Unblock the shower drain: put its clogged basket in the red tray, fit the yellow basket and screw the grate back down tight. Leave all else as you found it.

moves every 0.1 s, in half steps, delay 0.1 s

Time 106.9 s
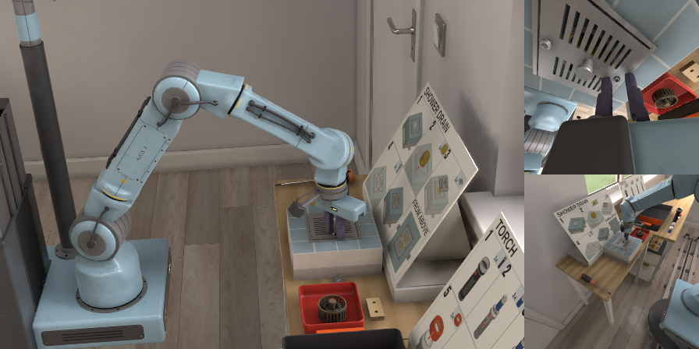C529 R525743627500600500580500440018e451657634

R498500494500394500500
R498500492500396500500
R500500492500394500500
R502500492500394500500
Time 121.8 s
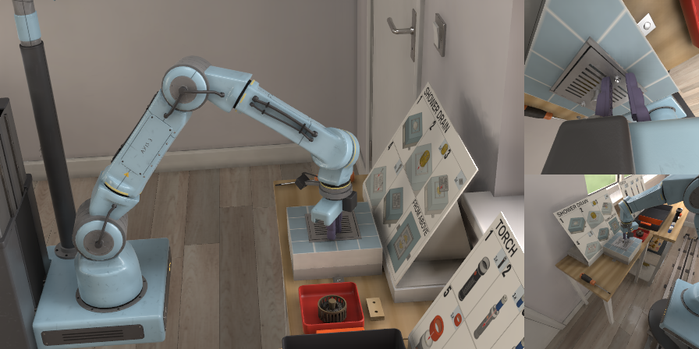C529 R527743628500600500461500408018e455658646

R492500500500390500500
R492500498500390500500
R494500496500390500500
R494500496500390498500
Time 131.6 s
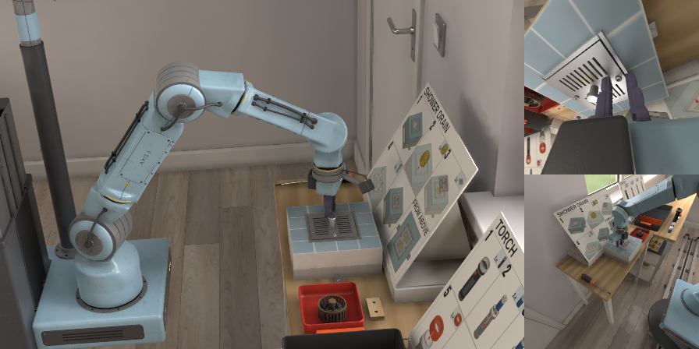C529 R525742645500600499528500596018e452657632

hold
hold
R502500506500500500482
R501500510
hold
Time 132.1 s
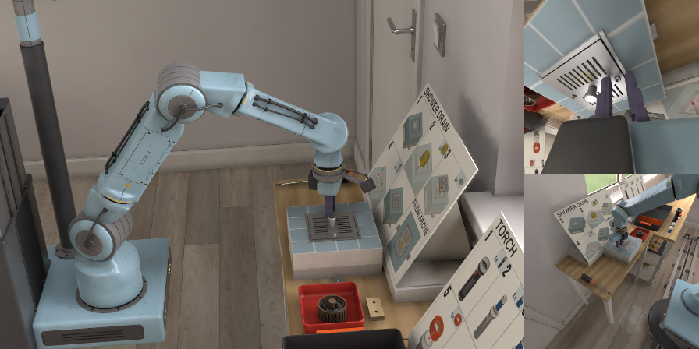C529 R525743645500600500526500596014e452657632

R500500502500506500500
R500500500502534500500
R498500500500566500500
R498500500500588500500
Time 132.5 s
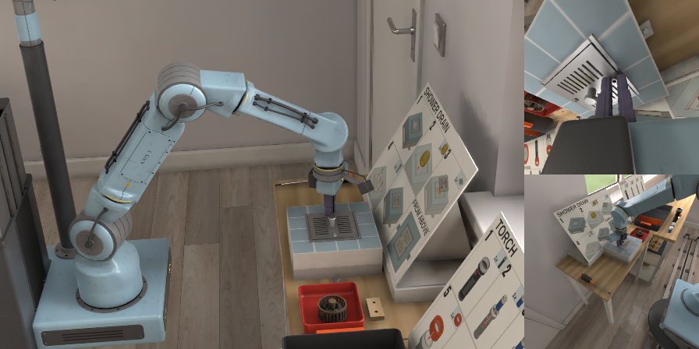C529 R525743646500600500543500590007e452657633

R498500502500602500500
R498500502500606500500
R498500502500608500500
R500500502500606500500
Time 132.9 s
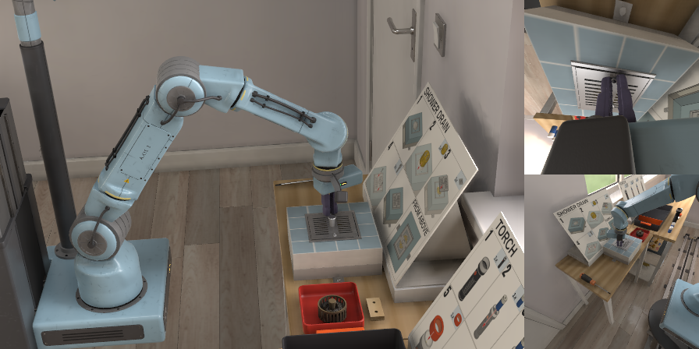C529 R524743647500600500594500535007e451656637

R500500502500608500500
R502500502500606502500
R502500502500606502500
R502500502498608500500
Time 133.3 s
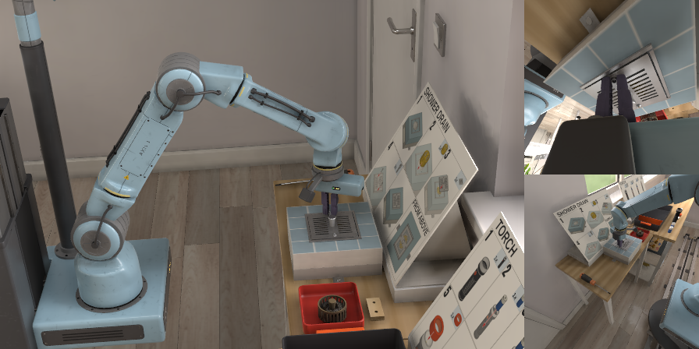C529 R524743647500600501590500456007e451656643

R502500502498606500500
R504500502500608502500
R504500502500610502500
R504500500500612500500e502504536
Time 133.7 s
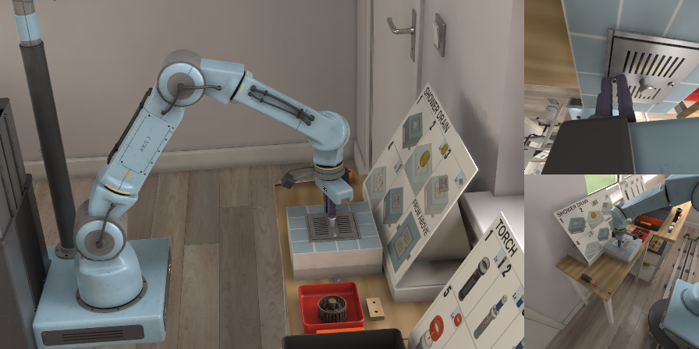C529 R525743648500600500529500404007e451656649

R504500500500614500500
R504500498500612500500
R504502498500610500500
R504502498500612502500
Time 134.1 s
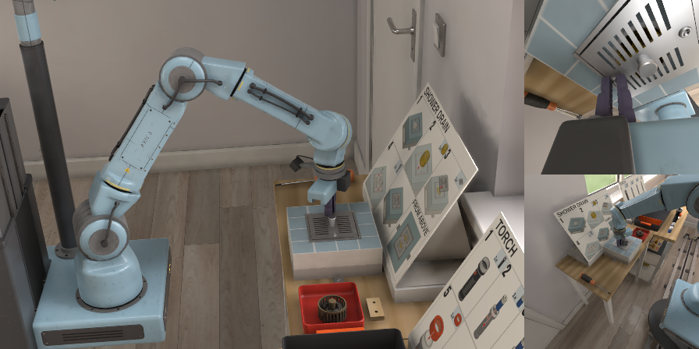C529 R526743648500600500445500416007e452657656

R502502498500610502500
R502502498500612500500
R502502496500612500500
R500502496502612500500
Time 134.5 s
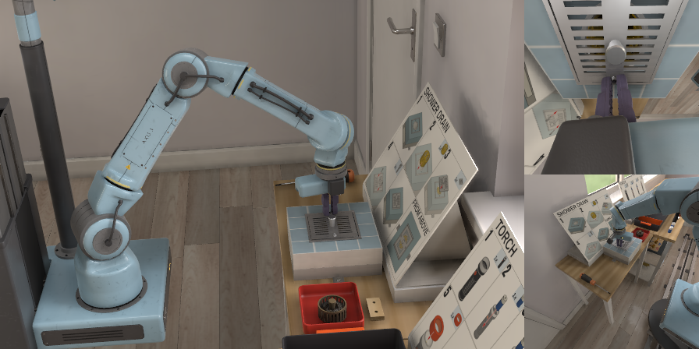C529 R526742647500600500401500486007e453659663

R500502498500610500500
R498502498500612500500e506520546
R498502498500612500500
R498502498500612500500
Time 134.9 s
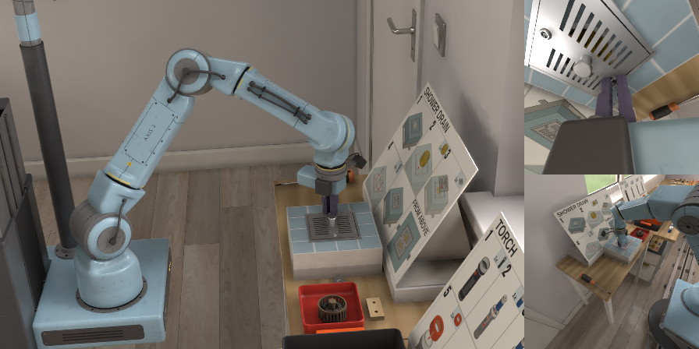C529 R526742646500600500424500565007e454663671

R498502500500614500500
R496502500500610500500
R496502502500612500500
R498502502500606500500
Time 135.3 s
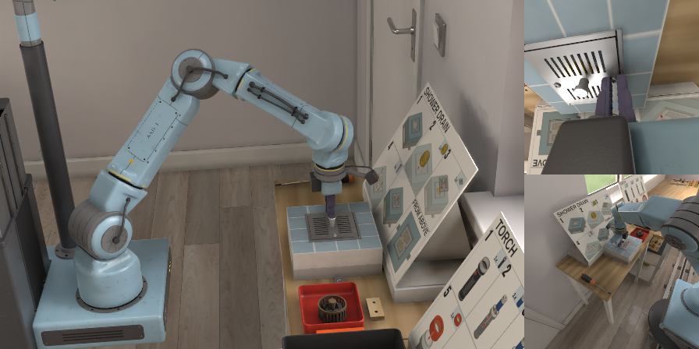C529 R525742646500600500500500600007e455668681

R498502502500592500500
R498502502500564500500
R500502502500528500500
hold
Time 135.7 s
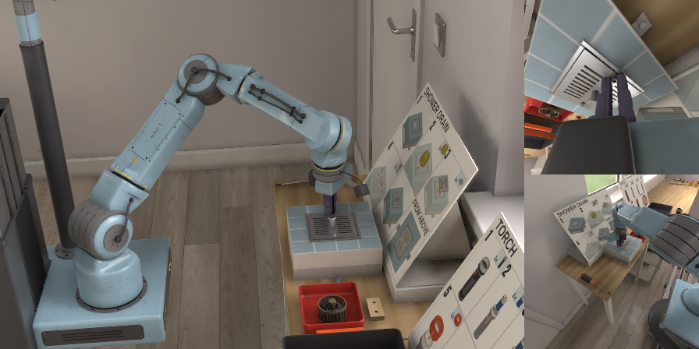C529 R525742646500600500555500583007e458675690

hold
R498502498500498500511
R496502496500494500500
R498502494500466500500
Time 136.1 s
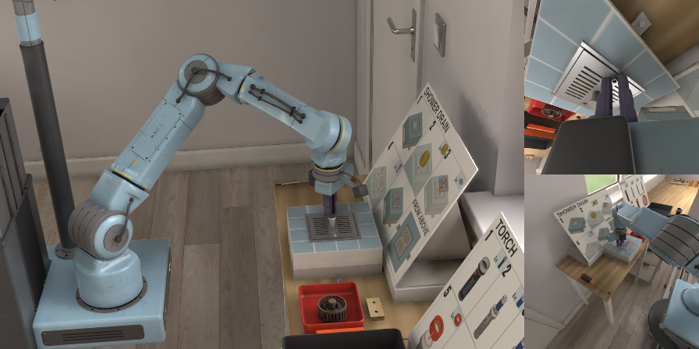C529 R525742646500600500555500583013e458675690

R502500494500434500500
R506498496500408500500
R508500500500394500500
R508500500500388500500
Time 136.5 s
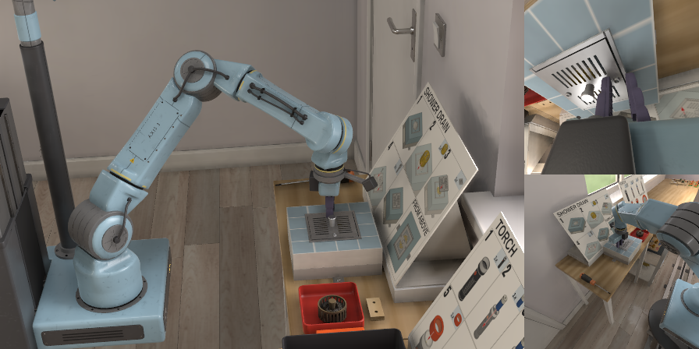C529 R525743645500600500504500600018e456670684

R506498502500388500500
R506498504500390500500
R506500504502388500500
R506500506502388500500
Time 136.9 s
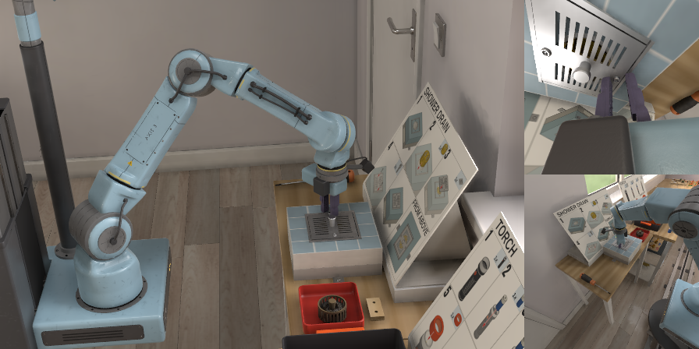C529 R527743646500600500427500568018e455664674

R504498506500388500500
R502498508500386498500
R500500506500388500500
R498500506500388500500
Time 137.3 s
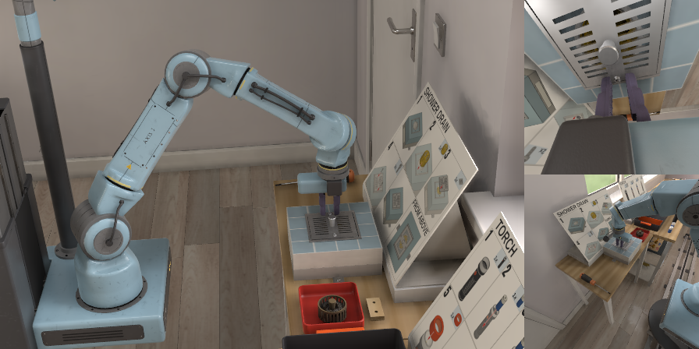C529 R527743647500600500401500489018e454660664

R498500508500390500500
R494500506500390500500
R494500506500388500500
R494500502500390500500
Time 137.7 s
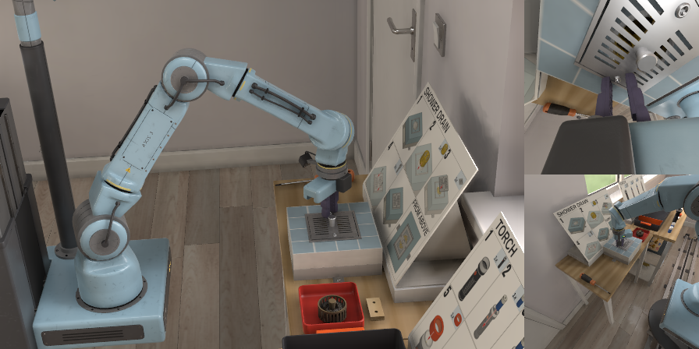C529 R526743648500600500443500418018e453658657

R492500502500390498500
R492500500500390498500
R492500498498388500500
R494500498500388500500
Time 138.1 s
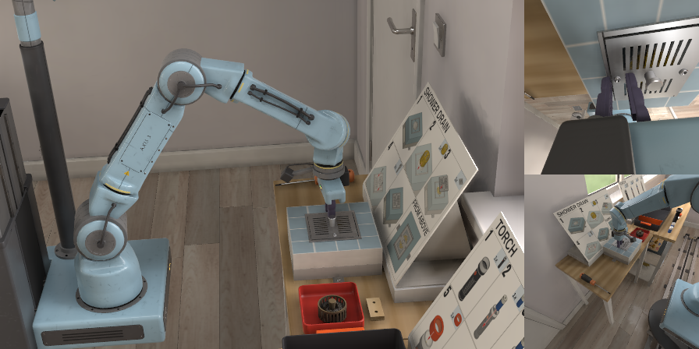C529 R525743649500600500524500403018e451656650

R494498498500390500500
R494500494500392500500
R494500494500394500500e497496480
R496500492500394500500
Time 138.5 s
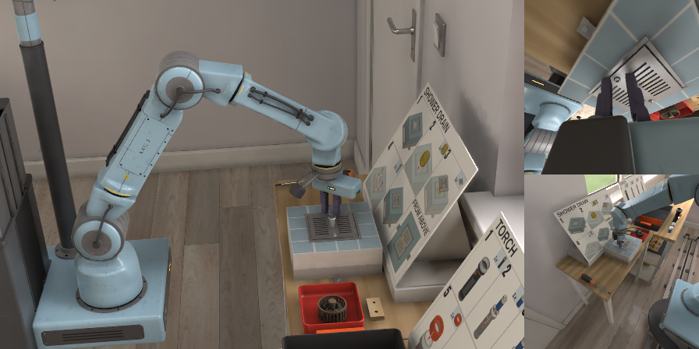C529 R524743648500600500588500452018e451656644

R498500492500392500500
R500502492500394500500
R502500492500392500500
R504500492500394500500
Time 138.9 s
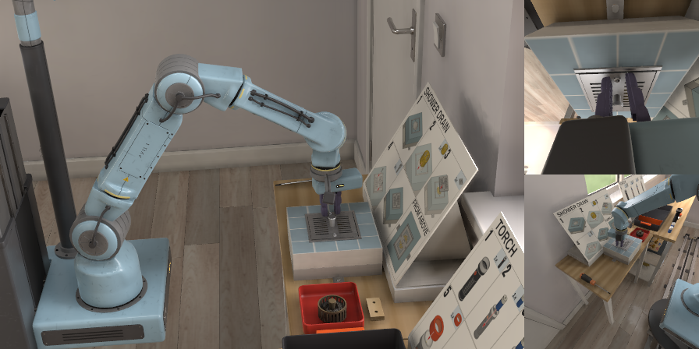C529 R523743646500600499595500532018e451656639

R504500494502394500500
R504500496502400500500
R506500496500414500500
R504500498500438500500
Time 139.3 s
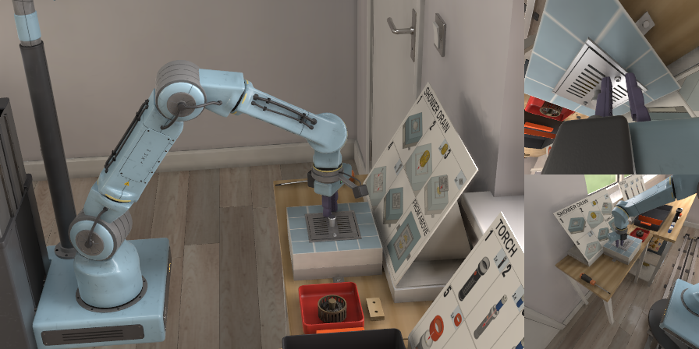C529 R524743645500600500546500589018e451657633

R502500498500472500500
hold
R500500500500500500500
hold
R500500502500500500482
R502500506
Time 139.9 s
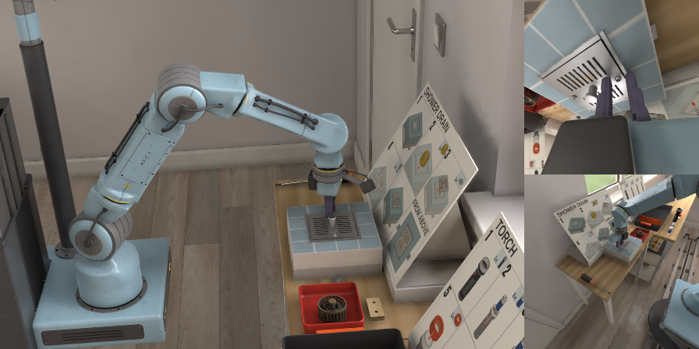C529 R525743645500600500526500596018e452657631

R502500506500518500500
R500500504500550500500
R498502500500580500500
R498502500500598500500
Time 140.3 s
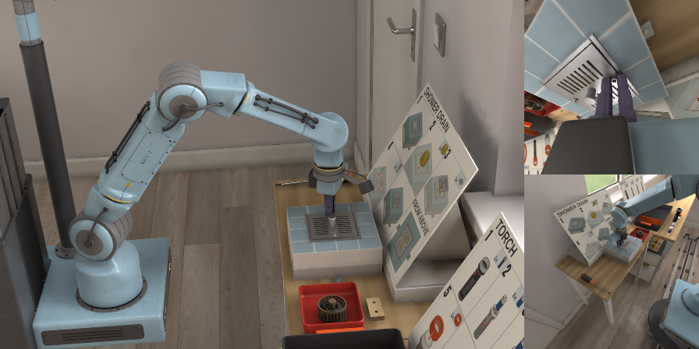C529 R525743646500600500542500591007e452657632

R498502502500604500500
R498502502500606500500
R498502502500606500500
R500502502498608500500
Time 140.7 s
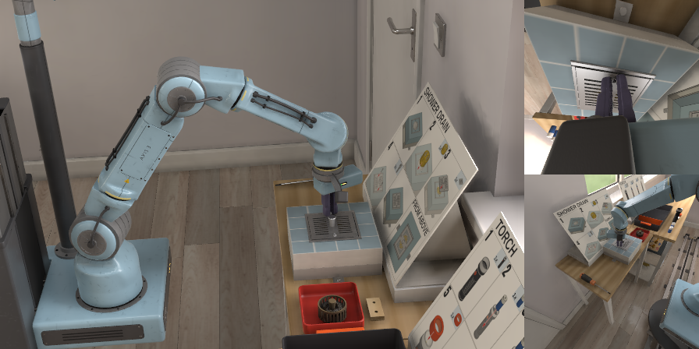C529 R524743647500600501593500536007e451656638

R500502502498606500500
R500502504500606500500
R502502504500606500500
R502502502500606502500e502504534
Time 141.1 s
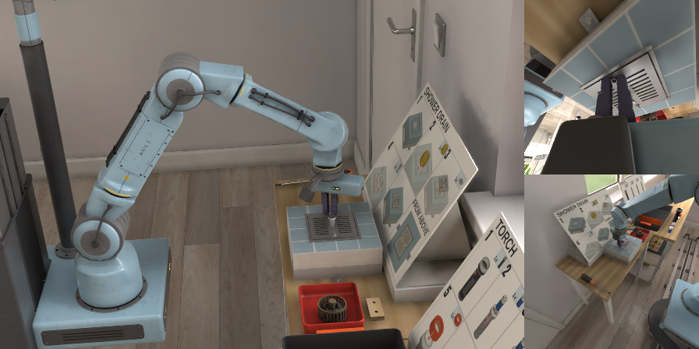C529 R524743647500600500590500456007e451656643

R502502502500606502500
R504502502500608500500
R504502502500610500500
R504502500500612502500
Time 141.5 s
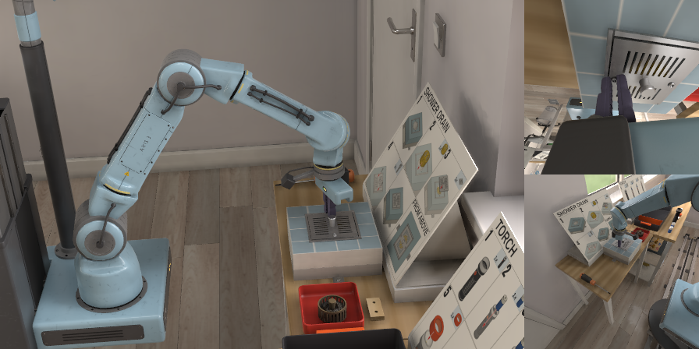C529 R525743648500600500528500404007e451656650

R504502500500612502500
R504502498500612500500
R504502498500612500500
R504502498502612500500
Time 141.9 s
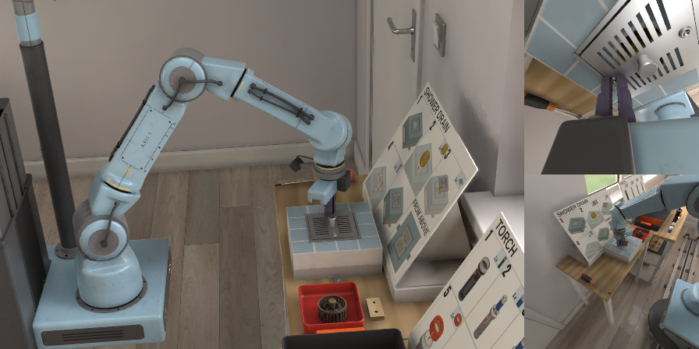C529 R526743648500600500446500416007e452657656

R502502498502612500500
R502502498500612500500
R502502496500612502500e508514540
R500502496502612500500
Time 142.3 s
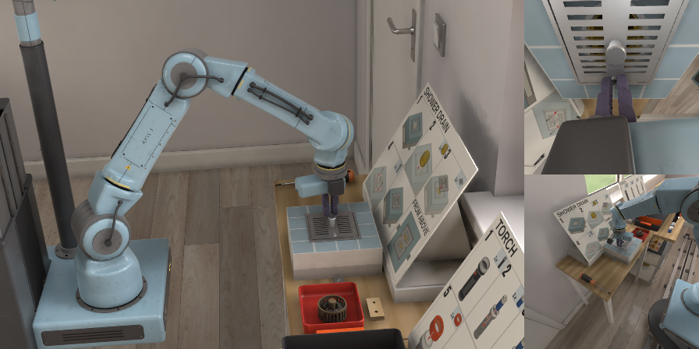C529 R526743647500600500401500486007e453659663

R500502498500612500500
R498502498500612500500
R498502498500610500500
R498502498500610500500
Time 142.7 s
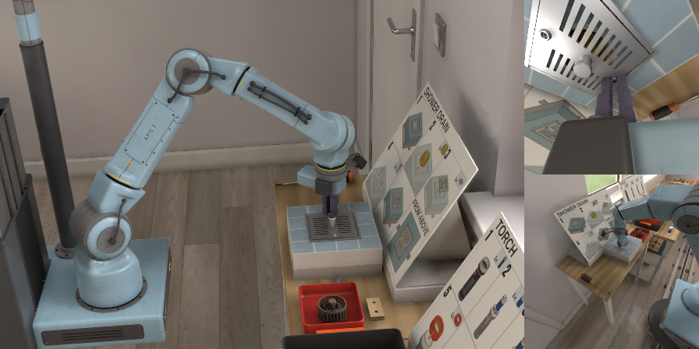C529 R526743646500600500425500566007e454663672

R498504500500612500500
R496504500500614500500
R496504502500610500500e511540555
R498504502500596500500
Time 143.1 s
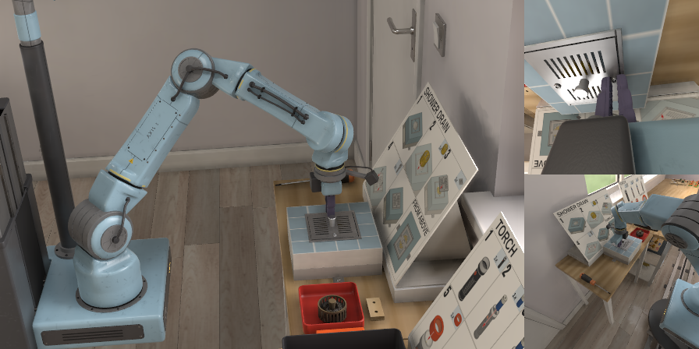C529 R525743646500600500501500600007e456668682

R498504502500576500500
R500504502500546500500
hold
hold
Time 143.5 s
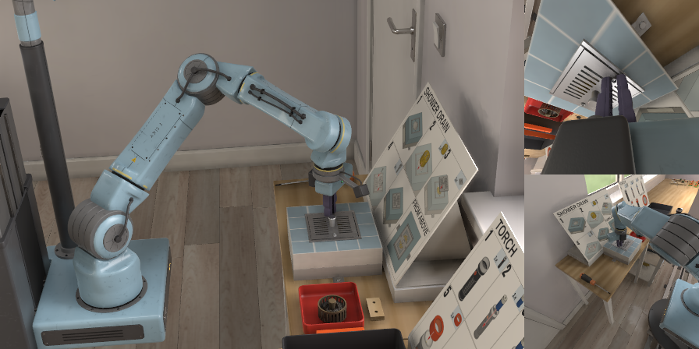C529 R525742646500600500555500583007e458675690

R498502498500498500510
R496502496500492500500
R498502494500466500500
R502500496500434500500
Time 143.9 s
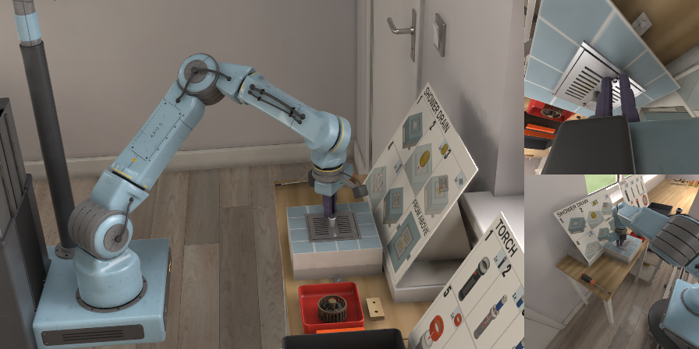C529 R524743645500600500554500584015e457675690

R506500496500408500500
R508500498500396500500
R508498500500390500500
R506498502500390500500
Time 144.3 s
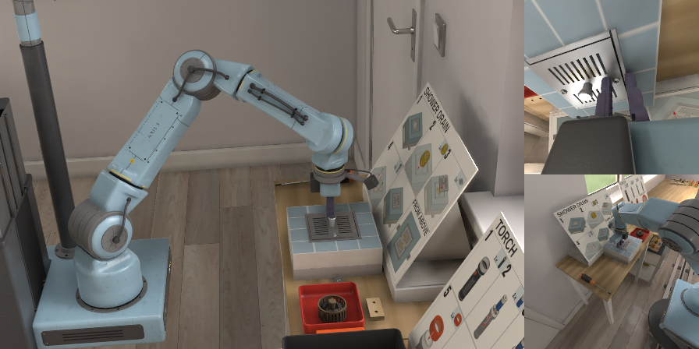C529 R525743645500600500493500600017e456669681

R508500504500386500500
R506500504500388500500
R504498506500388500500
R504498506500390500500
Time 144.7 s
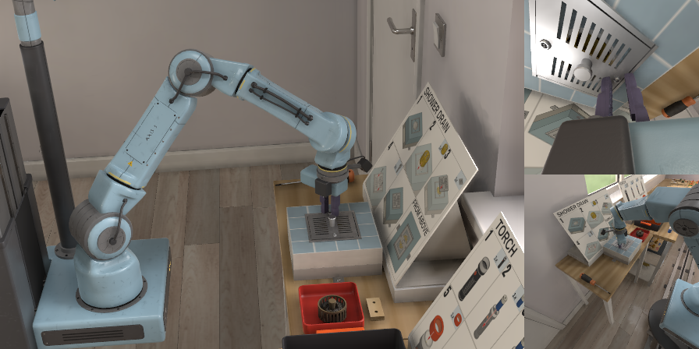C529 R527743646500600500420500560017e455663671

R502500508500390500500
R500500508500388500500
R498500508500388500500
R498500506500390500500
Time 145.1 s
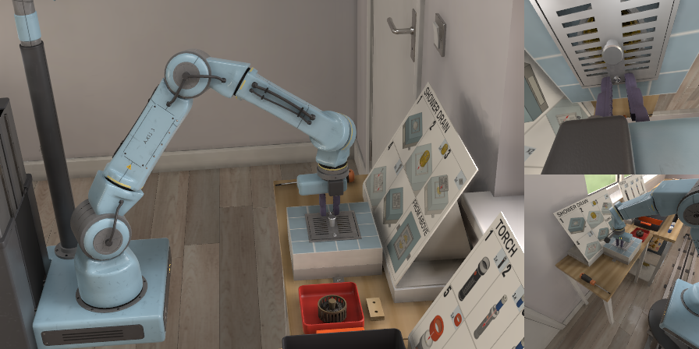C529 R527743647500600500402500480017e453660663

R496500506500390500500
R494500504500390500500
R492500504500388500500
R492500502500388500500
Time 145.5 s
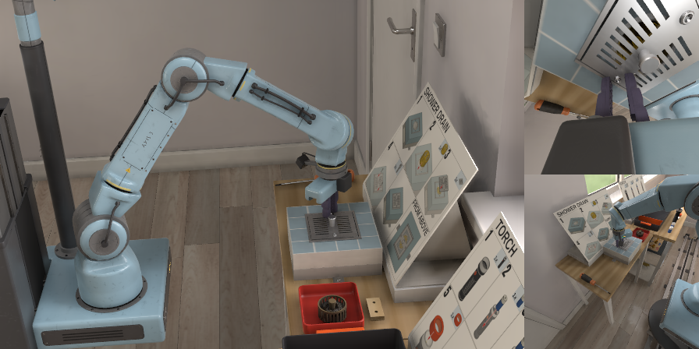C529 R526743649500600500450500413017e452658656

R492500500500388500500
R494500498500390500500
R494500498500390500500
R494500496500394500500
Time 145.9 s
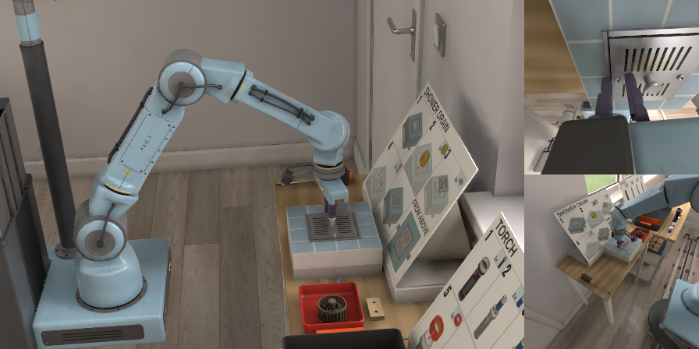C529 R525743649500600500532500405017e451656649

R494500494500396500500
R494498494500394498500
R496500494500392498500
R498500492500396500500
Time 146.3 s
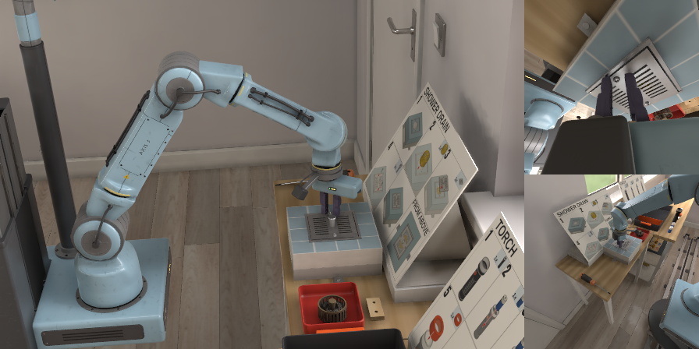C529 R524743648500600500591500459017e450655643

R500500492500394500500
R502500492500396500500e503502480
R504500494500394500500
R504500494500394500500
